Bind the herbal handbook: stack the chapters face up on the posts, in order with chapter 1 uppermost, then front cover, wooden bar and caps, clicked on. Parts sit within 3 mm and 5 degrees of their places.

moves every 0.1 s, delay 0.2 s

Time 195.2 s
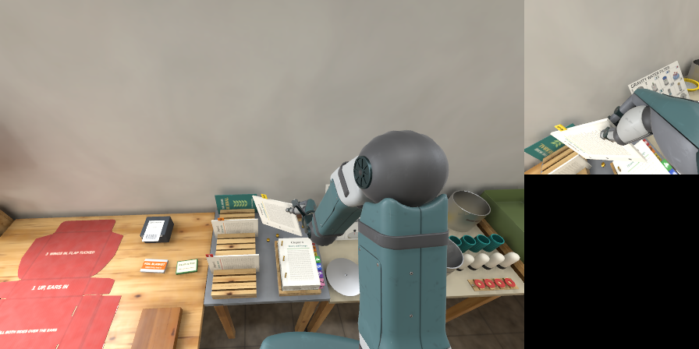C544 R526669379437560549572519567001t515538625i521552626m505555625e542551304

R512511491501516521500
R512516491500516521500
R512518490500516521500
R512518489500516521500
R513517487500516521500t505515495i500494497m499498500
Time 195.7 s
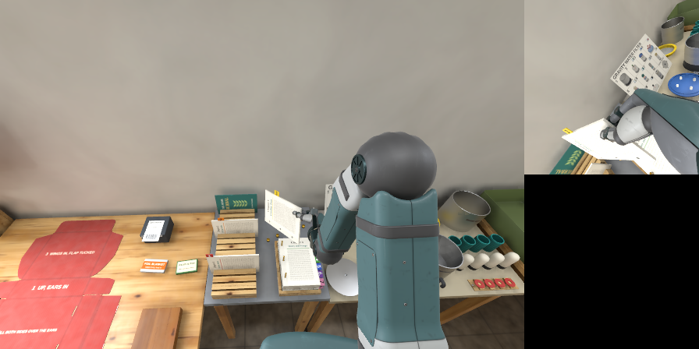C544 R532672375437537568577543548001t515538625i521552626m505555625e543555310

R513517486501516522500
R513517485501516522500
R512516484501516522500
R512516483500515522500
R512518482501515521500
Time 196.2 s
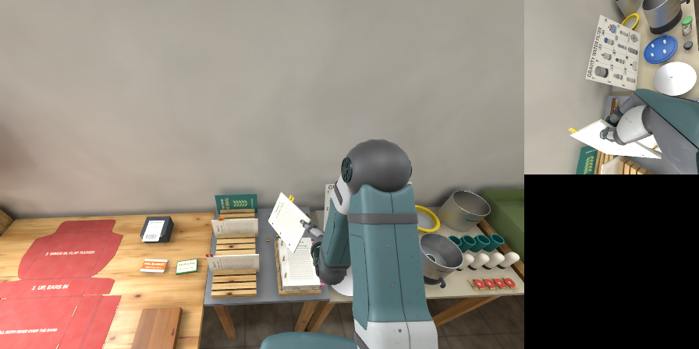C544 R539680369448515584566570528001t516538625i521552626m504556626e545566320

R512524481502515521500
R511531480502515522500
R510537477502515523500
R508540473503514522500
R507540471504512519500
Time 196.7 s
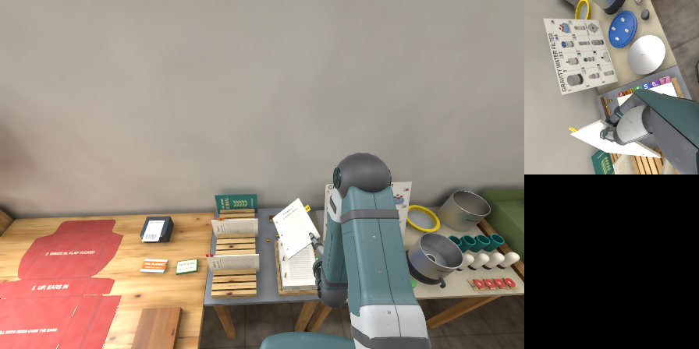C544 R545690360470497595540590515001t516538625i522552626m504556626e546582330

R506537472504510516500
R504530476504506511500
R502523482504503505500
R501513490502501502500
hold
